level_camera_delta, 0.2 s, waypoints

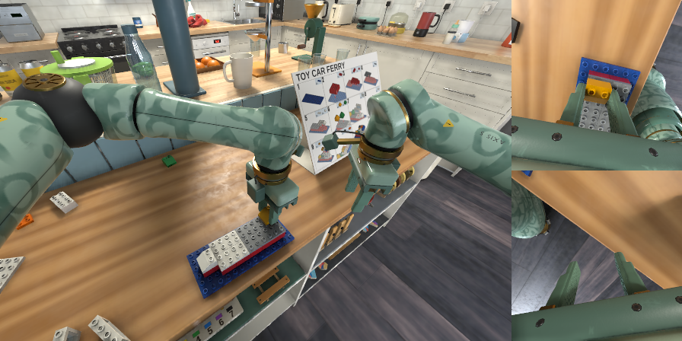R 224 353 301, 0 100 0, 10 0 100, 48. L 28 378 277, -1 100 1, 55 1 -83, 30. Base. Head 10 42. Camera 434, 0 67 74, 100 0 0

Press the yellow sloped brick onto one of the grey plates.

L501500499500500500470 B500500500
